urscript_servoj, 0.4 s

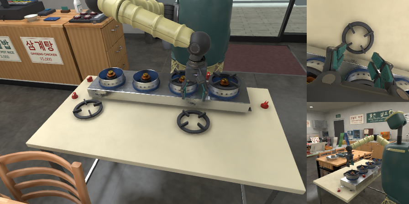R joints 115 27 68 108 -71 -74 75, 662 14 147, -2 0 -100, 0 -100 0, 73. Torso joints 524. Base. Camera 1365 30 665, -75 -22 -62, -23 97 -6
servoj([2.0045, 0.4647, 1.1852, 1.8934, -1.2323, -1.2987, 1.3022])
rq_move(89)
set_torso([0.524])
set_base([0.000, 0.000, 0.0000])

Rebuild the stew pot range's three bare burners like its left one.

servoj([1.9308, 0.4271, 1.1436, 1.8409, -1.3054, -1.2363, 1.2964])
set_base([0.000, 0.000, 0.0001])
